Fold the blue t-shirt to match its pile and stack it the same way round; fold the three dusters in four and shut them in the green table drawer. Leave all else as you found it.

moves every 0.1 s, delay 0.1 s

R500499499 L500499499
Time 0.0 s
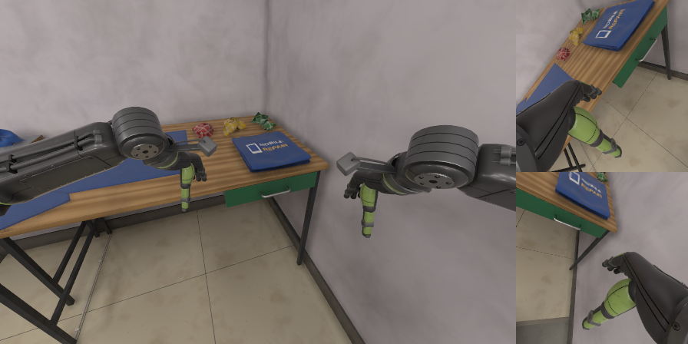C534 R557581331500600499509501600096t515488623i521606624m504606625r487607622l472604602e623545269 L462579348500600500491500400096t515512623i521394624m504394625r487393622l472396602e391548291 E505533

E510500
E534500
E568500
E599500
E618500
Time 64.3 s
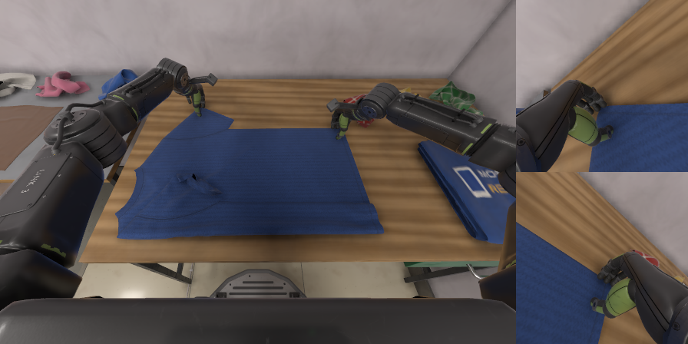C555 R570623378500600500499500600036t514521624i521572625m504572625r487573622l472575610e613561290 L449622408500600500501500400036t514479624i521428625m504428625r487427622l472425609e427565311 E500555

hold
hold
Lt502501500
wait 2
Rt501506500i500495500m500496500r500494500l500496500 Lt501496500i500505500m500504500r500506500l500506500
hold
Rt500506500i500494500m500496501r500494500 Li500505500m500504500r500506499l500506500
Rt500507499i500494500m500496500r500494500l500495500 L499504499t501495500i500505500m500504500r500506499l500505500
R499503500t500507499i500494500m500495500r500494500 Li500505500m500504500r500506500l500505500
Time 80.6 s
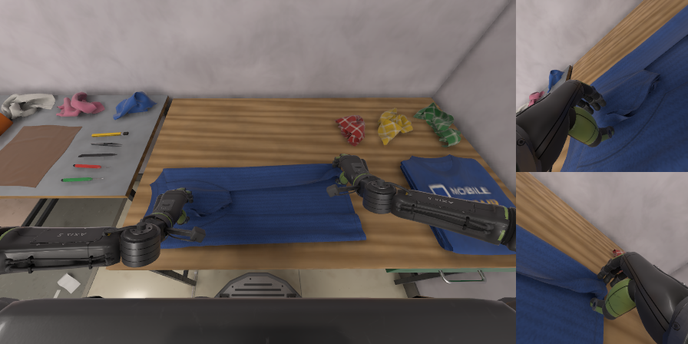C555 R571644347500593536499464593041t515519624i521574625m504574625r488572621l472574610e627574264 L449640312500597523501523403042t515482624i521425625m504425625r487427622l472425609e377575263 E500555

R500499493493500500500t500501500 L500499495496500500500t500499500
R500500492493500500500 L499499495496500500500
R500499492493500500500 L500499494496500500500
R500498492493500500500 L500498494496500500500
R500498492493500500500 L500498494496500500500
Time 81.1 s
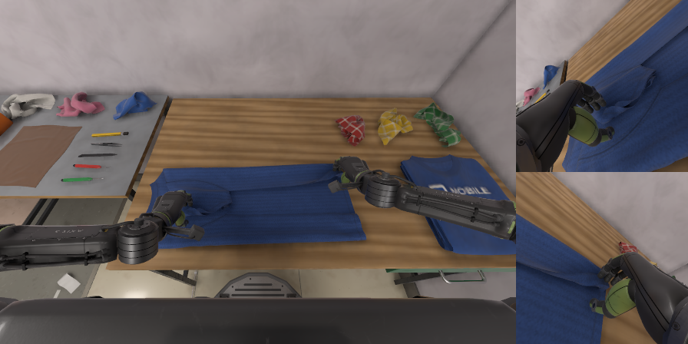C555 R571644343500597523499477597041t515519624i521575625m504575625r487575622l473577609e628571265 L449640309500599515501515401041t515481624i521425625m504425625r488425621l473423609e377574263 E500555

R500498491493500499500 L500498494496500500500
R500498490493500499500 L500498493496500500500
R499497490493500500500 L500496493496500500500
R500497491494500500500 L500495495496500500500
R500498495496500500500 L500496497
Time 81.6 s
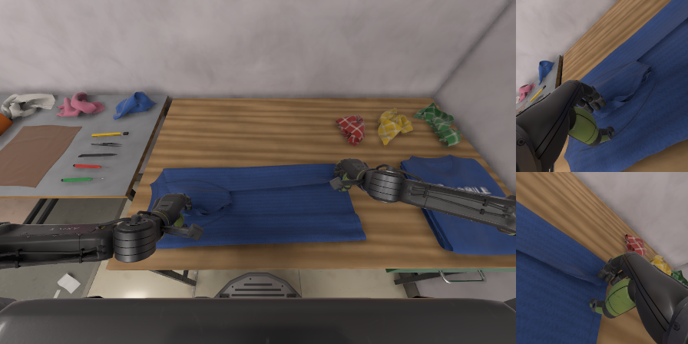C555 R571644338500599510499490599041t515519624i521575625m504575625r487575622l473577609e628568265 L449639306499600508501508400041t515481624i521425625m504425625r488425621l473423609e376572263 E500555

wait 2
R500499499
hold
R500498499
R499496499499500500500 L500496502499501500500
R499492499498500500500 L500492505498502499500
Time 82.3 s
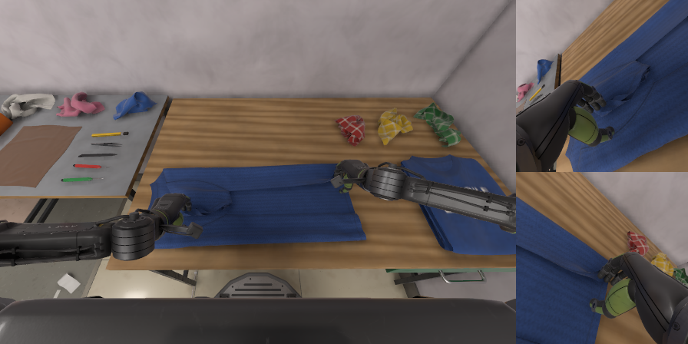C555 R571643337500600507499493600041t515519624i521575625m504575625r487575622l473577609e628568265 L449639305499600506501506400041t515481624i521425625m504425625r488425621l473423609e376572263 E500555

R498488499497499500500e501491503 L499488509497503499500
R498486499496498500500 L498486511497504500500
R496485499496498500500 L499486513498505500500
R495486498498497500500 L499488513499506500500
R490486497499496500500 L498490514499507500500
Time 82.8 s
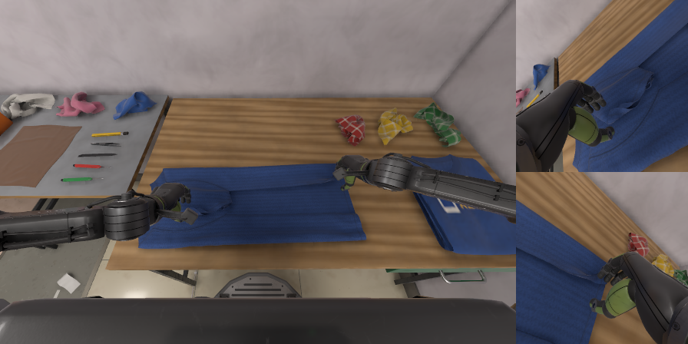C555 R570638337500600501497499600041t515519624i521575625m504575625r487575622l473577609e629564266 L449633310500600501495501400041t515481624i521425625m504425625r488425621l473423609e375567264 E500555

R485487495500495500500 L498491514500508500500e498487501
R477486494500493500500 L498491514500509500500e498489500
R471487493500491500500 L498491515500510500500
R464487491500490500500 L498492516500511500500
R459487490500489500500 L497492516500512500500
